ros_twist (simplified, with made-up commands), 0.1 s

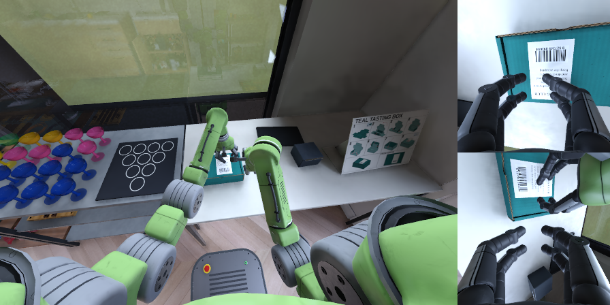R 479 -142 930, 49 0 -87, 87 -2 49, 25, tips 18 -20 147, 18 20 147, -18 21 147, -18 -21 147. L 562 -61 860, -4 -17 -98, 8 98 -17, 25, tips 18 21 147, 18 -20 147, -18 -20 147, -18 39 150. Base. Head -7 52. Camera 108 -10 1484, 61 -7 -79, -12 -99 0

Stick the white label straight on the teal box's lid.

right_twist: {linear: {x: 0.060, y: -0.179, z: 0.062}, angular: {x: -0.01, y: 0.37, z: 0.03}}
right_gripper: {position: 0.025}
right_thumb: {thumb_x: 0.000, thumb_y: 0.000, thumb_z: 0.000}
right_index: {index_x: 0.000, index_y: 0.000, index_z: 0.000}
right_middle: {middle_x: 0.000, middle_y: 0.000, middle_z: 0.000}
right_ring: {ring_x: 0.000, ring_y: 0.000, ring_z: 0.000}
left_twist: {linear: {x: -0.058, y: 0.023, z: -0.022}, angular: {x: 0.46, y: -0.06, z: 0.15}}
left_gripper: {position: 0.025}
left_thumb: {thumb_x: 0.000, thumb_y: 0.000, thumb_z: 0.000}
left_index: {index_x: 0.000, index_y: 0.000, index_z: 0.000}
left_middle: {middle_x: 0.000, middle_y: 0.000, middle_z: 0.000}
left_ring: {ring_x: 0.000, ring_y: -0.057, ring_z: -0.012}
cmd_vel: {linear: {x: 0.000, y: 0.000}, angular: {z: 0.00}}
head: {pan: 0.00, tilt: 0.00}
